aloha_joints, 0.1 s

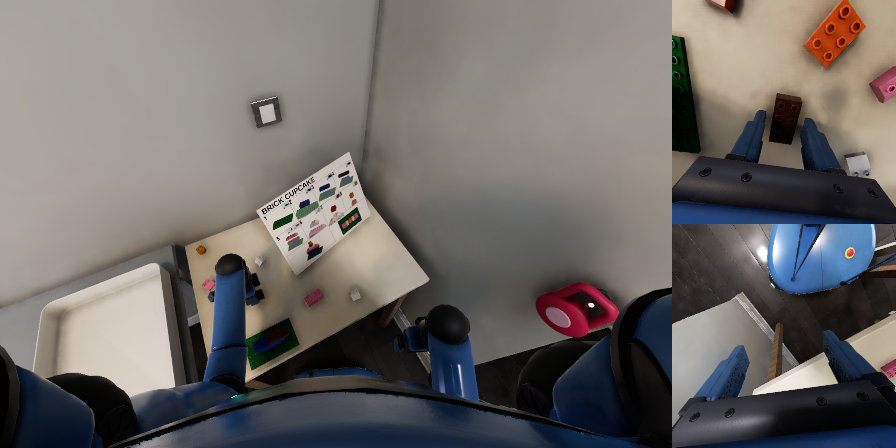R joints 4 -35 142 0 -107 -4, 216 -224 169, 0 0 -100, 0 100 0, 94. L joints 9 0 91 0 -91 -76, 432 269 34, 0 0 -100, 92 39 0, 46. Torso joints 729. Base. Camera 103 -4 904, 58 -3 -82, -6 -100 0
[0.150, 0.000, 1.586, -0.001, -1.584, -1.322, 0.48, 0.065, -0.614, 2.481, 0.000, -1.867, -0.065, 1.00, 0.729, 0.000, 0.000, 0.000]

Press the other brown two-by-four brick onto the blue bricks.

[0.149, 0.005, 1.538, 0.000, -1.540, -1.320, 0.48, 0.065, -0.615, 2.481, 0.000, -1.867, -0.065, 1.00, 0.729, 0.000, 0.000, 0.000]
